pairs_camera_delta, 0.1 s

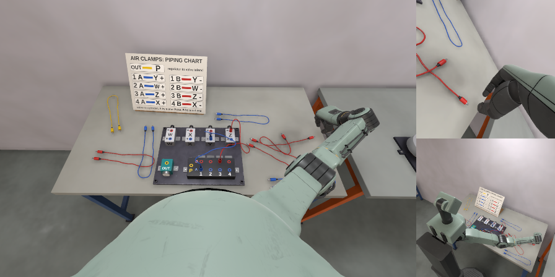R 549 -54 903, 29 44 85, -28 -81 51, 9, tips 20 36 149, 21 76 150, 8 52 89, -13 48 79. Base. Head 0 56. Camera 810, 0 -56 -83

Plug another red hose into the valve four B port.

position x=-1 y=+3 z=+4 rotation rx=+0.7 ry=+1.9 rz=-1.3 grip=+1 thumb thumb_x=+0 thumb_y=+0 thumb_z=+0 index index_x=+0 index_y=+0 index_z=+0 middle middle_x=+0 middle_y=+0 middle_z=+0 ring ring_x=+0 ring_y=+0 ring_z=+0 | base forward=+0 left=+0 turn_left=+0.0
